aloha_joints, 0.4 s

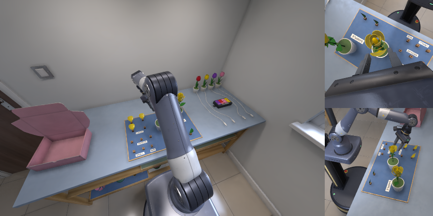R joints -7 49 57 -17 101 143, 536 -1 231, -40 -34 -85, -70 71 5, 48. Torso joints 523. Base. Camera 19 127 751, 67 -23 -71, -32 -95 0
[-0.130, 0.850, 0.992, -0.294, 1.771, 2.489, 0.44, 0.523, 0.000, 0.000, 0.000]

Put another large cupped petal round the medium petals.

[-0.155, 0.885, 0.892, -0.284, 1.837, 2.414, 0.44, 0.523, 0.000, 0.000, 0.000]
